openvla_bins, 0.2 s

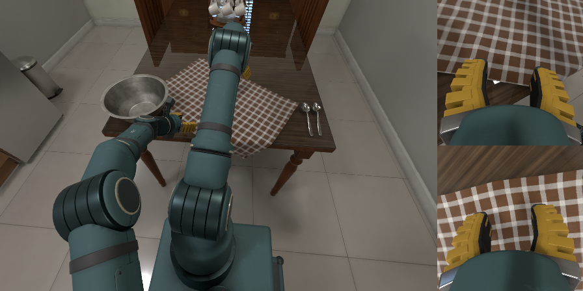R 109 -361 933, 25 23 94, 78 52 -34, 51. L -133 -98 764, 51 -22 83, 79 50 -35, 54. Head -85 56. Camera 1404, 0 -56 -83

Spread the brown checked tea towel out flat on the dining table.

133 114 137 131 132 126 146 133 119 138 128 129 131 148 128 128
